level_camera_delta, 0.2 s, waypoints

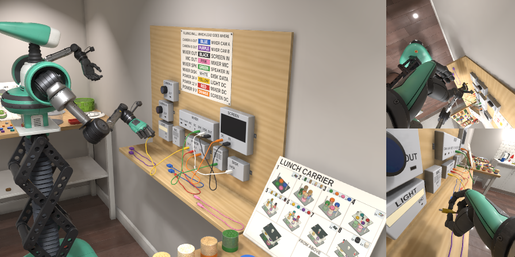R -221 627 1987, 51 85 13, 52 -19 -83, 0, tips 18 35 106, 23 55 108, 6 45 63, -10 44 56, -22 42 51. L -556 329 2334, 78 21 -59, 5 -96 -27, 20, tips 15 -29 124, 21 -64 125, 4 -65 125, -12 -65 122, -28 -67 109. Base. Camera 737, 0 28 96, 100 -1 0

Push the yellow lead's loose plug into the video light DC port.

R527511511499507500499t502510495i498490493m500500500r500500500l500500500 L500500500500500500501t500500500i500500500m500500500r500500500l500500500
